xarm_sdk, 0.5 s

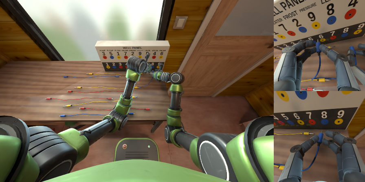R 652 -137 100, 83 19 -53, 18 -98 -7, 10, tips 0 -9 146, 12 24 147, -12 12 147. L 656 -35 173, 83 13 -55, -11 -92 -38, 10, tips 0 9 145, 12 -24 146, -12 -13 148. Base. Head 0 56. Camera 104 -1 638, 55 0 -83, 0 -100 0
right.set_servo_cartesian([652.4, -137.3, 99.9, -173.0, -57.7, 4.4])
right.set_gripper_position(70)
right.move_thumb(0.0, -9.4, 145.8)
right.move_index(11.5, 24.2, 146.9)
right.move_middle(-11.5, 12.0, 146.9)
left.set_servo_cartesian([656.4, -35.0, 172.5, -145.5, -48.2, -34.0])
left.set_gripper_position(68)
left.move_thumb(0.0, 8.5, 145.2)
left.move_index(11.5, -24.4, 146.5)
left.move_middle(-11.5, -12.8, 147.7)
base.move(0.0, 0.0, 0.0)
head.move(0.1, 56.2)

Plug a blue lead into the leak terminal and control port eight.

right.set_servo_cartesian([700.4, -132.2, 64.6, -165.4, -60.8, 1.9])
right.set_gripper_position(0)
right.move_thumb(0.0, 1.3, 140.9)
right.move_index(11.5, 24.0, 146.8)
right.move_middle(-11.5, -7.2, 138.0)
left.set_servo_cartesian([699.9, -79.9, 166.5, -145.0, -48.2, -42.7])
left.set_gripper_position(0)
left.move_thumb(0.0, -2.2, 140.3)
left.move_index(11.5, -24.5, 146.4)
left.move_middle(-11.5, 6.3, 139.8)
base.move(-0.2, 0.0, 0.0)
